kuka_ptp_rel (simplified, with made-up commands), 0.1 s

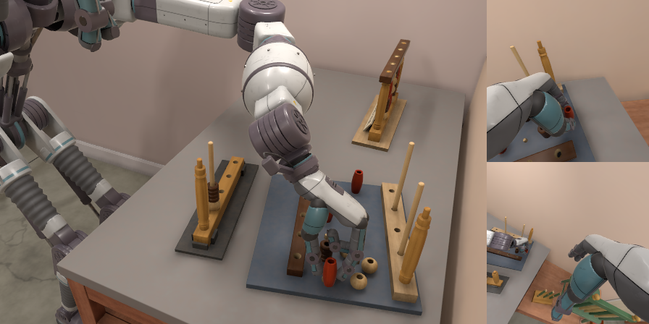R joints 130 64 -50 105 -98 107 -145, 644 -391 512, 0 0 -100, 100 0 0, 119, tips 21 -14 152, 30 130 154, 6 130 155. L joints 116 14 -94 78 47 -60 100, 914 -162 56, 10 -38 -92, -97 -26 0, 8, tips 22 -37 153, 24 -76 155, 9 -54 89. Torso joints 375. Base. Camera 1012 -674 627, -38 73 -57, 89 46 0

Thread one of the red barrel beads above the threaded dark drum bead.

R: PTP_REL {A1 0.28, A2 -0.16, A3 0.05, A4 -0.16, A5 0.00, A6 0.21, A7 -0.03}
L: PTP_REL {A1 1.29, A2 0.66, A3 0.35, A4 1.38, A5 1.00, A6 -1.05, A7 -0.07}
L: GRIP(0.0)
L: SET_middle({middle_x 0.0, middle_y 0.5, middle_z -1.3})
SET_torso({t1 -2.0})
